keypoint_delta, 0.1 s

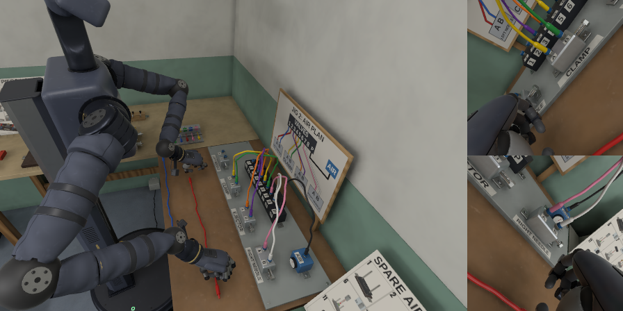R -11 793 363, 16 95 -27, 97 -10 22, 11, tips 18 29 106, 18 65 108, 7 44 74, -10 40 66, -21 39 59. L -145 783 843, -3 95 30, -96 6 -29, 11, tips 18 -29 106, 18 -65 108, 6 -44 74, -10 -40 66, -21 -39 59. Base. Camera 843, 3 63 78, 100 -4 0

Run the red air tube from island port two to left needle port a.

R495506486498497489498499490i500501500m500500500r500500500l500500500 L477516483503496512495496510t500500500i500500500m500500500r500500500l501501499 B500500500
